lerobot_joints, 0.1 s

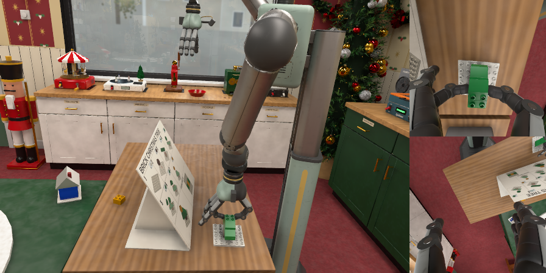R joints 138 18 -106 114 -71 42 97, 410 -36 526, 0 0 -100, 0 100 0, 126, tips 0 -75 145, 23 74 147, 0 74 147, -23 74 147. L joints 30 92 -105 124 -18 -31 113, 133 420 53, -1 -1 -100, -97 -24 1, 28, tips 0 24 126, 23 -77 145, 0 -21 128, -23 -88 140. Torso joints 863. Base. Camera 64 1168 621, 20 -91 -36, -97 -24 6
{"right_j1.pos": 138.4, "right_j2.pos": 18.5, "right_j3.pos": -105.8, "right_j4.pos": 114.3, "right_j5.pos": -70.6, "right_j6.pos": 41.8, "right_j7.pos": 96.7, "right_grip.pos": 100, "right_thumb_x.pos": 0.0, "right_thumb_y.pos": -75.3, "right_thumb_z.pos": 145.1, "right_index_x.pos": 23.0, "right_index_y.pos": 73.6, "right_index_z.pos": 146.7, "right_middle_x.pos": 0.0, "right_middle_y.pos": 73.6, "right_middle_z.pos": 146.7, "right_ring_x.pos": -23.0, "right_ring_y.pos": 73.6, "right_ring_z.pos": 146.7, "left_j1.pos": 30.3, "left_j2.pos": 92.0, "left_j3.pos": -105.3, "left_j4.pos": 124.3, "left_j5.pos": -17.8, "left_j6.pos": -31.0, "left_j7.pos": 113.0, "left_grip.pos": 22, "left_thumb_x.pos": 0.0, "left_thumb_y.pos": 24.5, "left_thumb_z.pos": 126.0, "left_index_x.pos": 23.0, "left_index_y.pos": -77.2, "left_index_z.pos": 145.0, "left_middle_x.pos": 0.0, "left_middle_y.pos": -21.0, "left_middle_z.pos": 127.8, "left_ring_x.pos": -23.0, "left_ring_y.pos": -88.5, "left_ring_z.pos": 140.4, "t1.pos": 863.5, "forward.pos": 0.0, "left.pos": 0.0, "turn_left.pos": 0.0}

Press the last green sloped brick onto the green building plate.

{"right_j1.pos": 138.4, "right_j2.pos": 18.6, "right_j3.pos": -105.8, "right_j4.pos": 114.5, "right_j5.pos": -70.5, "right_j6.pos": 41.8, "right_j7.pos": 96.7, "right_grip.pos": 100, "right_thumb_x.pos": 0.0, "right_thumb_y.pos": -75.3, "right_thumb_z.pos": 145.1, "right_index_x.pos": 23.0, "right_index_y.pos": 73.6, "right_index_z.pos": 146.8, "right_middle_x.pos": 0.0, "right_middle_y.pos": 73.6, "right_middle_z.pos": 146.8, "right_ring_x.pos": -23.0, "right_ring_y.pos": 73.6, "right_ring_z.pos": 146.8, "left_j1.pos": 30.2, "left_j2.pos": 92.0, "left_j3.pos": -105.3, "left_j4.pos": 124.4, "left_j5.pos": -17.7, "left_j6.pos": -31.1, "left_j7.pos": 112.9, "left_grip.pos": 23, "left_thumb_x.pos": 0.0, "left_thumb_y.pos": 25.2, "left_thumb_z.pos": 125.6, "left_index_x.pos": 23.0, "left_index_y.pos": -77.2, "left_index_z.pos": 144.9, "left_middle_x.pos": 0.0, "left_middle_y.pos": -21.9, "left_middle_z.pos": 127.7, "left_ring_x.pos": -23.0, "left_ring_y.pos": -88.8, "left_ring_z.pos": 140.2, "t1.pos": 863.9, "forward.pos": 0.2, "left.pos": -0.1, "turn_left.pos": 0.0}
